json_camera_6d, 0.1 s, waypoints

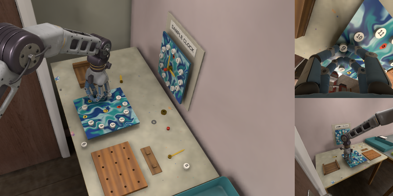R -221 -7 1180, -14 75 64, 87 40 -28, 16, tips 18 -17 146, 18 15 146, -18 4 146, -18 -6 146. Base. Camera 1723, 7 -68 -73
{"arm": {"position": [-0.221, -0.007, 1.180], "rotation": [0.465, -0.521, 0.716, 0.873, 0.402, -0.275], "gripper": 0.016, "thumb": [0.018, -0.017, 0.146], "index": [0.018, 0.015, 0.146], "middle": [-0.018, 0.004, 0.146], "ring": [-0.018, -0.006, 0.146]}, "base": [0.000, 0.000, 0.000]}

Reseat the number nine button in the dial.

{"arm": {"position": [-0.221, -0.020, 1.157], "rotation": [0.401, -0.561, 0.725, 0.905, 0.366, -0.218], "gripper": 0.002, "thumb": [0.018, -0.007, 0.142], "index": [0.018, 0.000, 0.140], "middle": [-0.018, -0.012, 0.138], "ring": [-0.018, 0.009, 0.138]}, "base": [0.000, 0.000, 0.000]}
